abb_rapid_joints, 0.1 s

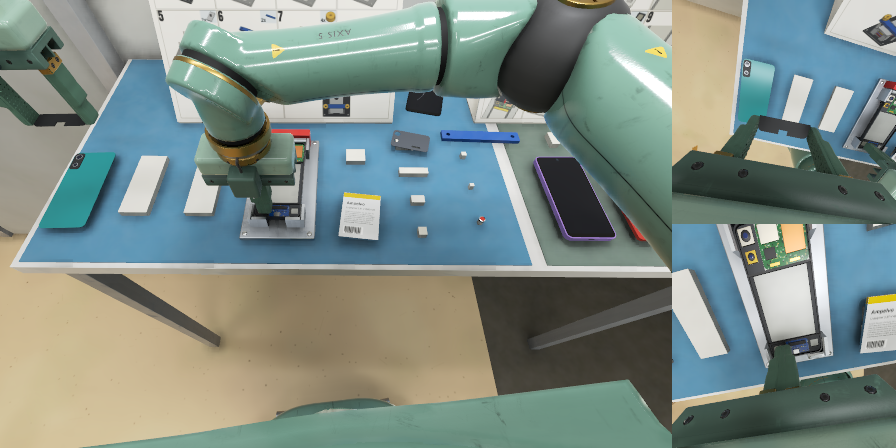R joints 101 0 -96 87 -123 101 -118, 452 72 867, 0 0 -100, -11 -99 0, 0. L joints 130 51 -117 94 139 -102 65, 538 313 983, 0 0 -100, -9 -100 0, 67. Torso joints 240. Base. Camera 176 -6 1257, 51 -5 -86, -11 -99 0
T_ROB_R: MoveAbsJ [100.7,0.2,-95.9,87.2,-122.6,101.0,-117.9], vmax, fine, tool0;
T_ROB_R: g_MoveTo 0.0;
T_ROB_L: MoveAbsJ [130.4,51.0,-116.6,93.8,138.8,-102.4,65.0], vmax, fine, tool0;
T_ROB_L: g_MoveTo 67.1;
Set_torso [239.8];
Set_base [0.0,0.0,0.0];

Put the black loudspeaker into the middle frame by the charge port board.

T_ROB_R: MoveAbsJ [102.4,6.3,-94.4,94.2,-122.4,103.1,-118.2], vmax, fine, tool0;
T_ROB_R: g_MoveTo 22.0;
T_ROB_L: MoveAbsJ [130.5,50.9,-116.6,93.8,138.9,-102.5,65.1], vmax, fine, tool0;
T_ROB_L: g_MoveTo 63.3;
Set_base [0.1,0.2,0.0];
